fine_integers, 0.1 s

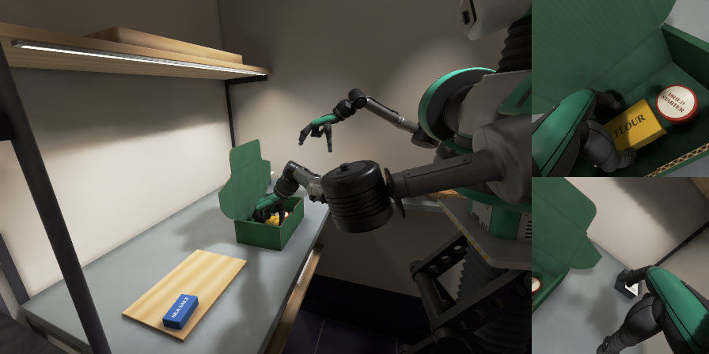R 421 -372 253, 23 -3 -97, 96 -13 23, 96, tips 15 -12 123, 23 106 124, 6 106 125, -10 40 66, -21 39 60. L 547 -116 34, -1 0 -100, -99 14 0, 51, tips 15 -13 124, 24 -78 125, 7 -79 125, -10 -43 56, -22 -42 51. Base. Camera 315 600 441, 30 -91 -30, -95 -29 -8
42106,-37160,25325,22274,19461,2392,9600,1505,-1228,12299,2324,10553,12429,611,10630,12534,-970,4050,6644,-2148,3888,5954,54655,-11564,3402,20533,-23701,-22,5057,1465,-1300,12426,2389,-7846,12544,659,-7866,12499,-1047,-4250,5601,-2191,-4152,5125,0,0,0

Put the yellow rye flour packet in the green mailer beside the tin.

42121,-37148,25394,22267,19456,2395,9600,1492,-1200,12307,2262,10562,12425,543,10631,12533,-973,4065,6647,-2050,3847,6011,54672,-11578,2766,20534,-23709,5,3583,1530,-2813,12235,2355,-7066,12468,631,-7067,12332,-1068,-4276,5561,-2120,-4063,5195,7,-2,0
